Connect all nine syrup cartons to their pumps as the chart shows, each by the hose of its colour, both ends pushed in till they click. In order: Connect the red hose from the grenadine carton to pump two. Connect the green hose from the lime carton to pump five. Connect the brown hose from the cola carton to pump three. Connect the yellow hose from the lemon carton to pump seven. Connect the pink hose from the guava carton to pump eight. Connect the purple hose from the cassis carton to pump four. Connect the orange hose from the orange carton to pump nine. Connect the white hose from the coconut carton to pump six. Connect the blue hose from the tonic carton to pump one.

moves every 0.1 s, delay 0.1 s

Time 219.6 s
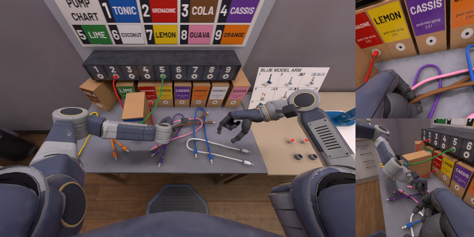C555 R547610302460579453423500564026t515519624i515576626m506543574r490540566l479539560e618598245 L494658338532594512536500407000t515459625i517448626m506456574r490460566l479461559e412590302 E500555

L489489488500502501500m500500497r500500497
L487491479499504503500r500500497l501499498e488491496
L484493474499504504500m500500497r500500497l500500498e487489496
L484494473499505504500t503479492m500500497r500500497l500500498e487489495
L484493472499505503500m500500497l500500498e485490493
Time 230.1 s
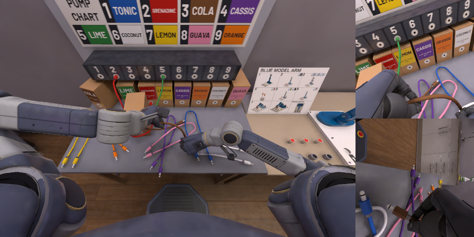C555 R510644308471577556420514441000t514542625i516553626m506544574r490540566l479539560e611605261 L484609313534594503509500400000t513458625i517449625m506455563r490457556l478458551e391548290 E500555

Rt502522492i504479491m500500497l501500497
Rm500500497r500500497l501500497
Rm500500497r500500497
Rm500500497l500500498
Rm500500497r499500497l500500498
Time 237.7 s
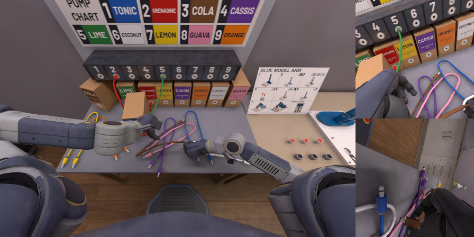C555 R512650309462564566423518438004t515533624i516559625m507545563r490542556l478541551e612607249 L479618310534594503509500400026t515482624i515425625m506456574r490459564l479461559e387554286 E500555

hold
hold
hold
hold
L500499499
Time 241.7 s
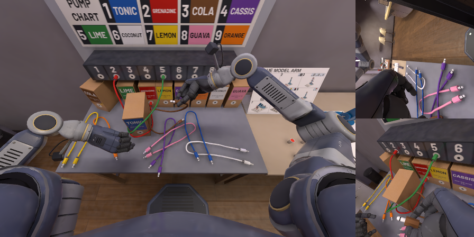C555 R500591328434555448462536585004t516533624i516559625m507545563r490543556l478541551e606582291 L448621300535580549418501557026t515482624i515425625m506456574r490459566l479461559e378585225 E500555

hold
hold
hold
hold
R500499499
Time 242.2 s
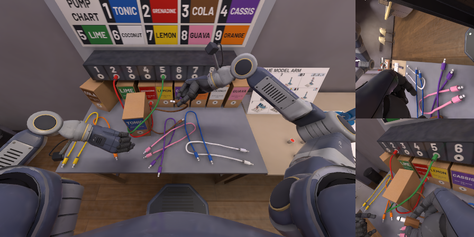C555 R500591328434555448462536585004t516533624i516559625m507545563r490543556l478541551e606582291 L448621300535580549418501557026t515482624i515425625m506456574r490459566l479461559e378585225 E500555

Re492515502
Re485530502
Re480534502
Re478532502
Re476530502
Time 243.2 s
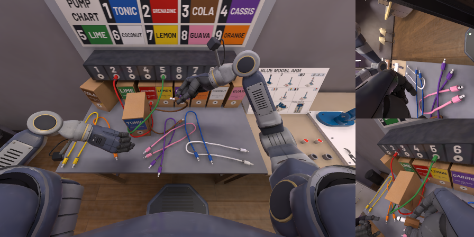C555 R500584328429548448465539585004t516533624i516559625m507545563r490543556l478541551e588604294 L448621300535580549418501557026t515482624i515425625m506456574r490459566l479461559e378585225 E500555

R499449501489508511500
R498446501488508512500
R498446501489507513500
R498446500491506514500e498482512
R499447500492505514500e500483510
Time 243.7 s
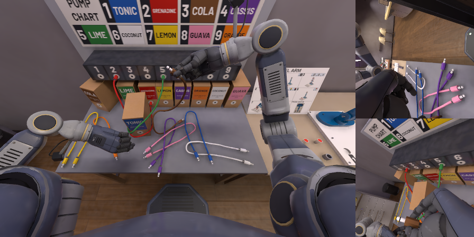C555 R498558329415523452467548581004t516533624i517559626m507545563r490543556l478541551e586597300 L448621300535580549418501557026t515482624i515425625m506456574r490459566l479461559e378585225 E500555

R498447500493504514500
R498446501495504515500
R498446501496503515500
R497446501498502515500
R497447501500502514500
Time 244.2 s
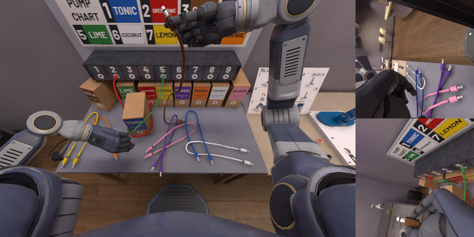C555 R496527330410495457460547579004t516533624i517559626m507545563r490543556l478541551e583587306 L448620300535580549418501557026t515482624i515425625m506456574r490459566l479461559e378585225 E500555

R498448500500502512500e493476510
R500449499500501507500
R501450498500501503500
R501451498
R500452499
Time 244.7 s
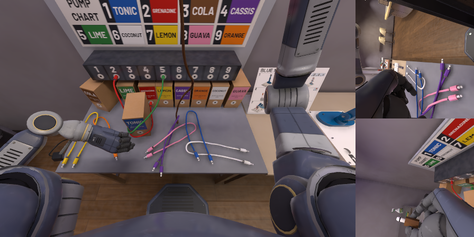C555 R495498331411482459455541580004t516533624i517559626m507545563r490543556l478541551e579571312 L448621300535580549418501557026t515482624i515425625m506456574r490459566l479461559e378585224 E500555

R500452499
R501453497e492458499
R502459496e495463496
R502470493e496474496
R502487489e502491497
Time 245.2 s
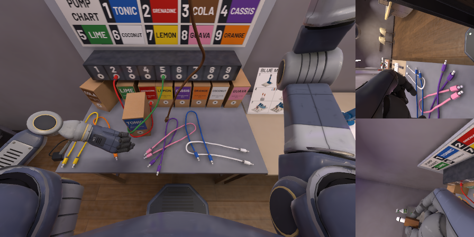C555 R495473330411482459455541580004t516533624i517559626m507545563r490543556l478541551e574545312 L448621300535580549418501557026t515482624i515425625m506456574r490459566l479461559e378585225 E500555

R503501486
R504506485 L501500500
R504507484
R504507484
R503507483
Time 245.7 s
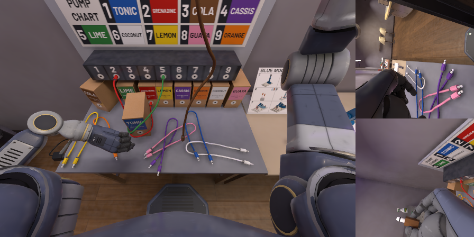C555 R496475323410482459455541580004t516533624i517559626m507545563r490543556l478541551e577547312 L448621300535580549418501557026t515482624i515425625m506456574r490459566l479461559e378585225 E500555

R503507483
R503507484
R503507484
R503507484
R504507484
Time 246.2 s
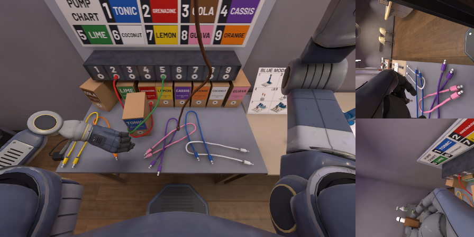C555 R498480314410481459455541580004t516533624i517559626m507545563r490543556l478541551e581552311 L448621300535580549418501557026t515482624i515425625m506456574r490459566l479461559e378585225 E500555

R503507484
R503507484
R503510485
R503519488
R502529492e508527498
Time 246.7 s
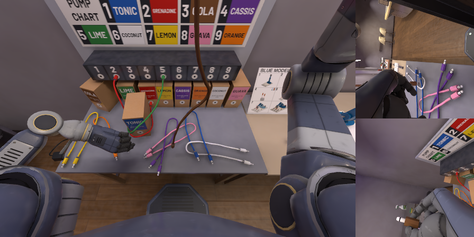C555 R499485307410482459456541580004t516533624i517559626m507545563r490543556l478541551e583555311 L448621301535580549418501557026t515482624i515425625m506456574r490459566l479461559e378585225 E500555

R501535496e507534497
R501535498e504536497
R501530499e503530496
R500523499
R500516498
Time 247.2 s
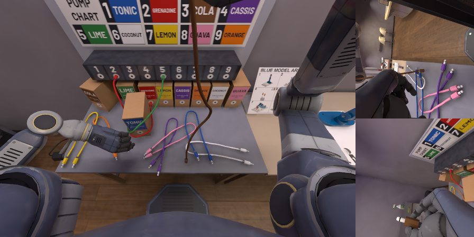C555 R499502306411481459455541580004t516533624i517559626m507545563r490543556l478541551e586572309 L448620301535580549418501557026t515482624i515425625m506456574r490459566l479461559e378585225 E500555

R501511498
R501505498
hold
hold
hold
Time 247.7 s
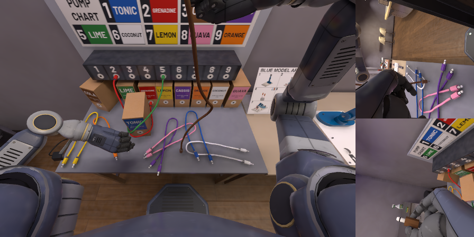C555 R499506306411482459455541580004t516533624i517559626m507545563r490543556l478541551e586577308 L448620301535580549418501557026t515482624i515425625m506456574r490459566l479461559e378585225 E500555

hold
Rt503517494i502481492
R502499499
hold
hold
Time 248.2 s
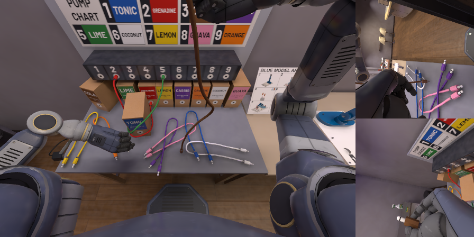C555 R499506306411482459455541580004t517532624i516559625m507545563r490543556l478541551e586576308 L448620301535580549418501557026t515482624i515425625m506456574r490459566l479461559e378585225 E500555

hold
hold
hold
hold
hold
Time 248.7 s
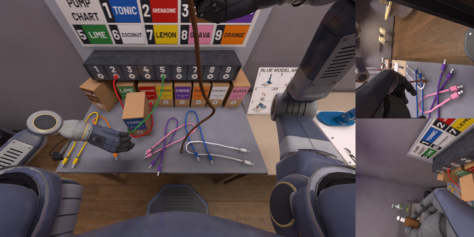C555 R499506306411482459455541580004t517532624i516559625m507545563r490543556l478541551e586576308 L448620301535580549418501557026t515482624i515425625m506456574r490459566l479461559e378585225 E500555

hold
L507504497501502500500
L515511496503504499500
R501500498 L526519494505506497500
L535525492507508496500e508522505
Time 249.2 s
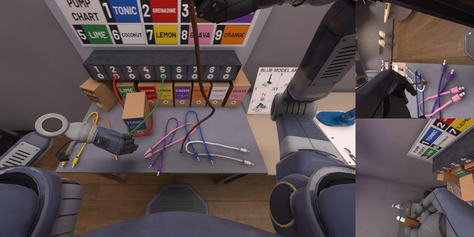C555 R499506306411482459455541580004t517532624i516559625m507545563r490543556l478541551e586576308 L452624300538578550420500560026t515482624i515425625m506456574r490459566l479461559e378587225 E500555

L540529490507509495500e510524508
L541531490508510495500e512526510
Rt501518494 L541530491508510496500e512526512
L540529493507509496500e512524515
L536525497505506497500
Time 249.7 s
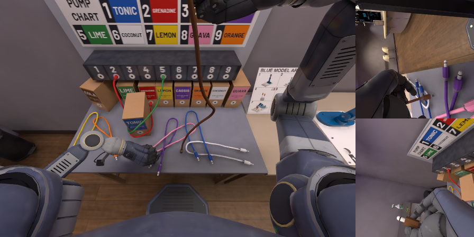C555 R499506306411482459455541580004t517532624i516559625m507545563r490543556l478541551e586577308 L475640296553566552432497573026t515482624i515425625m506456574r490459566l479461559e384601230 E500555

L532521500503504498500
L529518503
L525515506
L518511505
L511506503
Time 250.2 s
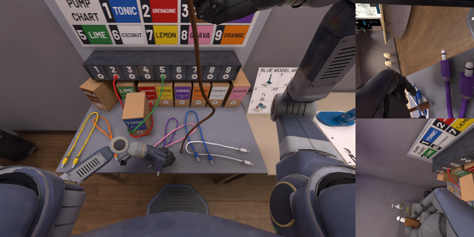C555 R499506306411482459455541580004t516532624i516559625m507545563r490543556l478541551e586577308 L491651298558563552436496577026t515482624i515425625m506456574r490459566l479461559e391612240 E500555

L505502500
hold
L500500499
hold
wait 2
L507504501t500495500i500505500
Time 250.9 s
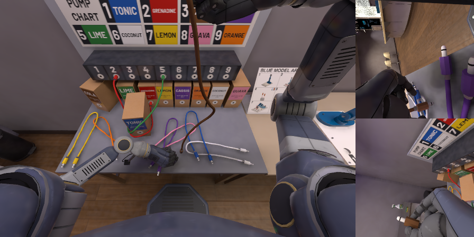C555 R499506306411482459455541580004t516532624i516559625m507545563r490543556l478541551e586577308 L493652298558563552436495577026t515482624i515425625m506456574r490459566l479461559e393614242 E500555

L515508503
L519508505t500495500i500505500
Rt500518494 L519507507t500496500i500505500
L516506508t500496500i500505500
L512504507t500496500i500505500
